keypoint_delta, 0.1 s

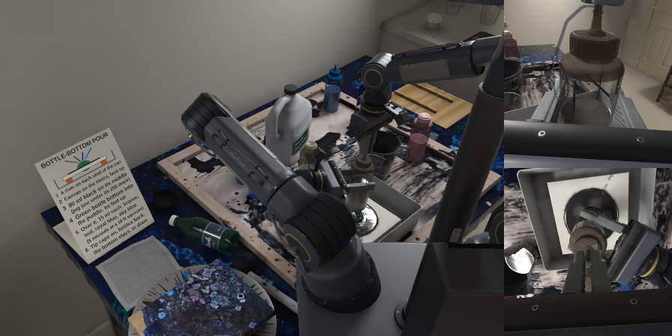R 289 790 1010, 0 100 0, -77 0 -64, 7. L 302 891 1014, 98 9 20, 20 0 -98, 54. Base. Camera 1854, 0 64 76, 100 0 0

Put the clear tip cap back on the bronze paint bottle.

R500498500496501496506501504 L501496500498500505501499493 B500500500
